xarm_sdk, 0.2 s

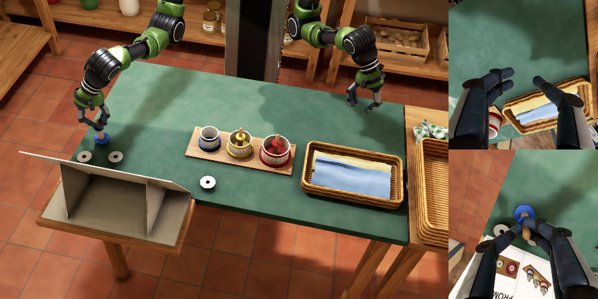R 620 -399 105, 0 0 -100, -58 81 0, 0, tips 0 -8 146, 12 9 146, -12 9 146. L 347 439 127, 0 0 -100, 50 86 0, 31, tips 0 25 145, 12 -23 146, -12 -23 147. Base. Camera 1524 223 1187, -63 -13 -76, -22 97 1
right.set_servo_cartesian([619.8, -399.4, 104.8, -179.9, 0.0, -144.5])
right.set_gripper_position(0)
right.move_thumb(0.0, -8.3, 145.6)
right.move_index(11.5, 9.1, 146.4)
right.move_middle(-11.5, 8.6, 146.5)
left.set_servo_cartesian([347.3, 439.3, 127.3, 179.8, 0.1, 149.7])
left.set_gripper_position(207)
left.move_thumb(0.0, 24.5, 145.3)
left.move_index(11.5, -23.2, 146.5)
left.move_middle(-11.5, -23.2, 146.5)
base.move(0.0, 0.0, 0.0)

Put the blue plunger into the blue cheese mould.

right.set_servo_cartesian([616.0, -386.4, 123.8, -180.0, -0.1, -142.8])
right.set_gripper_position(2)
right.move_thumb(0.0, -3.8, 143.9)
right.move_index(11.5, 5.7, 145.1)
right.move_middle(-11.5, 5.7, 145.2)
left.set_servo_cartesian([347.3, 439.4, 127.2, 179.8, 0.1, 149.7])
left.set_gripper_position(209)
left.move_thumb(0.0, 24.6, 145.3)
left.move_index(11.5, -23.6, 146.8)
left.move_middle(-11.5, -23.5, 146.4)
base.move(0.0, -0.1, 0.0)
